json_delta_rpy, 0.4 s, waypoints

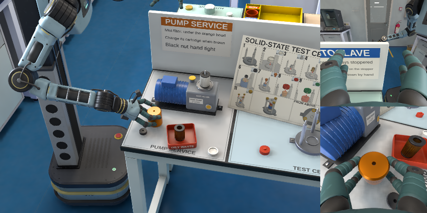R 388 -348 848, 80 24 -55, 28 -96 0, 48, tips 19 -32 131, 19 33 131, -19 33 131, -19 -32 131. L 440 110 1094, -22 -97 -11, -98 22 -1, 112, tips 19 66 131, 19 -66 131, -19 -66 131, -19 66 131. Base. Camera 503 -1634 2050, -5 74 -67, 100 3 -5

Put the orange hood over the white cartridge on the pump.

{"right": {"position": {"x": -0.5, "y": 0.7, "z": 29.9}, "rotation": {"roll": 0.0, "pitch": 0.0, "yaw": 0.1}, "grip": 0.30, "thumb": {"thumb_x": -0.1, "thumb_y": 11.5, "thumb_z": -2.0}, "index": {"index_x": 0.0, "index_y": -17.7, "index_z": -3.8}, "middle": {"middle_x": 0.0, "middle_y": -20.0, "middle_z": -4.0}, "ring": {"ring_x": 0.0, "ring_y": 18.7, "ring_z": -4.0}}, "left": {"position": {"x": -0.1, "y": 0.1, "z": 0.1}}, "base": {"forward": -0.1, "left": 0.0, "turn_left": 0.0}}
